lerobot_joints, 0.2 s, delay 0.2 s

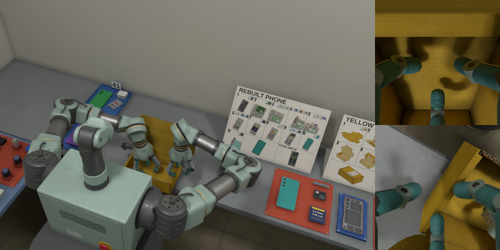R joints 75 30 -81 113 -141 117 132, 435 -105 886, 0 1 -100, 0 100 1, 42, tips 0 -29 145, 25 14 145, -25 14 145. L joints 76 27 -95 108 -128 84 88, 437 37 827, 0 -22 -98, 87 49 -11, 43, tips 0 30 146, 25 -15 146, -26 -15 146. Torso joints 361. Base. Camera -510 -423 2151, 68 21 -71, 35 -93 6
{"right_j1.pos": 74.8, "right_j2.pos": 30.4, "right_j3.pos": -81.4, "right_j4.pos": 113.3, "right_j5.pos": -141.1, "right_j6.pos": 117.3, "right_j7.pos": 131.8, "right_grip.pos": 30, "right_thumb_x.pos": 0.0, "right_thumb_y.pos": -29.1, "right_thumb_z.pos": 145.2, "right_index_x.pos": 25.5, "right_index_y.pos": 14.2, "right_index_z.pos": 144.9, "right_middle_x.pos": -24.9, "right_middle_y.pos": 14.1, "right_middle_z.pos": 145.0, "left_j1.pos": 75.9, "left_j2.pos": 27.4, "left_j3.pos": -94.8, "left_j4.pos": 108.4, "left_j5.pos": -128.2, "left_j6.pos": 83.9, "left_j7.pos": 88.0, "left_grip.pos": 31, "left_thumb_x.pos": 0.0, "left_thumb_y.pos": 30.0, "left_thumb_z.pos": 145.9, "left_index_x.pos": 25.2, "left_index_y.pos": -14.8, "left_index_z.pos": 145.9, "left_middle_x.pos": -26.2, "left_middle_y.pos": -14.7, "left_middle_z.pos": 146.5, "t1.pos": 361.1, "forward.pos": 0.0, "left.pos": 0.0, "turn_left.pos": 0.0}

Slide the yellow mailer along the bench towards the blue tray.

{"right_j1.pos": 73.2, "right_j2.pos": 27.4, "right_j3.pos": -82.7, "right_j4.pos": 112.7, "right_j5.pos": -143.5, "right_j6.pos": 116.9, "right_j7.pos": 134.4, "right_grip.pos": 23, "right_thumb_x.pos": 0.0, "right_thumb_y.pos": -26.9, "right_thumb_z.pos": 146.4, "right_index_x.pos": 21.7, "right_index_y.pos": 12.2, "right_index_z.pos": 146.5, "right_middle_x.pos": -21.3, "right_middle_y.pos": 12.1, "right_middle_z.pos": 146.6, "left_j1.pos": 85.9, "left_j2.pos": 29.9, "left_j3.pos": -90.8, "left_j4.pos": 115.6, "left_j5.pos": -120.4, "left_j6.pos": 90.7, "left_j7.pos": 89.0, "left_grip.pos": 33, "left_thumb_x.pos": 0.0, "left_thumb_y.pos": 31.6, "left_thumb_z.pos": 146.7, "left_index_x.pos": 26.4, "left_index_y.pos": -15.4, "left_index_z.pos": 146.4, "left_middle_x.pos": -26.7, "left_middle_y.pos": -15.2, "left_middle_z.pos": 146.4, "t1.pos": 360.9, "forward.pos": 0.0, "left.pos": 0.0, "turn_left.pos": 0.0}
